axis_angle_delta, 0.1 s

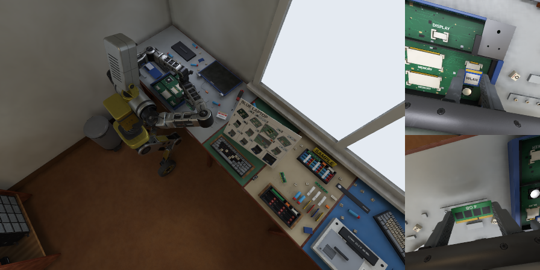R 340 -169 78, 0 1 -100, 0 100 1, 67. L 412 -30 52, 0 0 -100, -1 -100 0, 29. Base. Camera -90 -823 1268, 26 32 -91, 74 -67 -2

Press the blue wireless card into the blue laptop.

right position: 0.0 0.0 0.0; gripper: 5.7
left position: 0.0 0.0 -0.1; gripper: 0.0
base: 0.0 0.0 0.0
